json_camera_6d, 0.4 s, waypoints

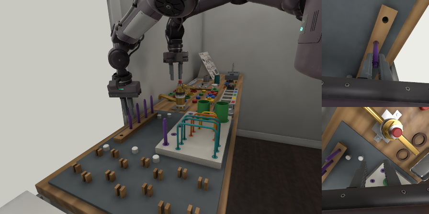R 75 -147 815, 5 94 33, 95 -15 29, 32. L -125 20 649, 8 88 46, -98 -2 20, 11. Base. Camera 327, -5 -94 -33
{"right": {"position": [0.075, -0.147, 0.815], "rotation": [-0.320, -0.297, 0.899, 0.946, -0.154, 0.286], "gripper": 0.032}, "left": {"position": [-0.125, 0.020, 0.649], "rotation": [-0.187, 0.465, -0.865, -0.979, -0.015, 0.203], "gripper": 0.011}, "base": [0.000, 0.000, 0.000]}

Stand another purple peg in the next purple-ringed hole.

{"right": {"position": [0.075, -0.147, 0.815], "rotation": [-0.320, -0.298, 0.899, 0.946, -0.155, 0.286], "gripper": 0.032}, "left": {"position": [-0.120, -0.024, 0.630], "rotation": [-0.204, 0.465, -0.861, -0.976, -0.022, 0.219], "gripper": 0.000}, "base": [0.000, 0.000, 0.000]}
